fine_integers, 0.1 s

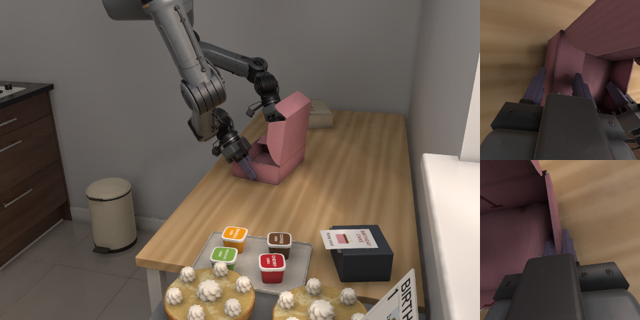R 269 44 21, 57 -26 -78, -42 -91 -1, 10. L 367 240 71, 31 -48 -82, -40 -85 35, 49. Base. Camera 323 -1293 648, -7 92 -39, 100 6 -2
26890,4373,2146,27759,-6089,9784,1000,36694,23990,7121,26006,-4527,5636,4943,0,0,0

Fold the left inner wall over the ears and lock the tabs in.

26872,4383,1939,27692,-6056,10008,109,36585,24019,6526,26498,-4892,6555,3945,-8,-17,-4
